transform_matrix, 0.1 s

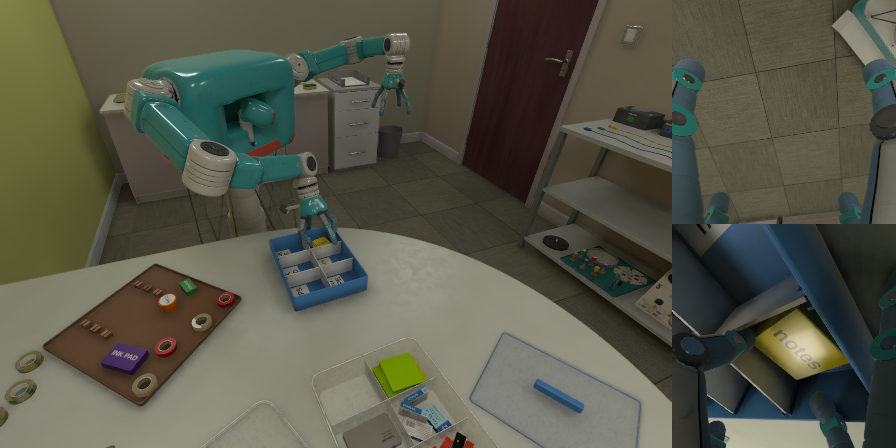R 448 -104 47, 40 -15 -90, 36 93 1, 58, tips 0 -35 123, 85 0 117, 0 37 123, -77 0 121. L 363 455 275, 0 0 -100, 0 -100 0, 126, tips 0 73 123, 73 0 123, 0 -73 123, -73 0 123. Base. Camera 937 -741 645, -47 68 -56, 82 57 0
right matrix: -0.839 0.363 0.404 0.448 0.332 0.932 -0.148 -0.104 -0.430 0.010 -0.903 0.047; gripper: 0.058; thumb: 0.000 -0.035 0.123; index: 0.085 0.000 0.117; middle: 0.000 0.037 0.123; ring: -0.077 0.000 0.121
left matrix: 1.000 0.001 0.001 0.363 0.001 -1.000 0.001 0.455 0.001 -0.001 -1.000 0.275; gripper: 0.126; thumb: 0.000 0.073 0.123; index: 0.073 0.000 0.123; middle: 0.000 -0.073 0.123; ring: -0.073 0.000 0.123
base: 0.000 0.000 0.000

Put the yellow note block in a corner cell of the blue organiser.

right matrix: -0.839 0.364 0.404 0.448 0.332 0.931 -0.148 -0.104 -0.430 0.010 -0.903 0.048; gripper: 0.059; thumb: 0.000 -0.037 0.124; index: 0.087 0.000 0.116; ring: -0.080 0.000 0.120
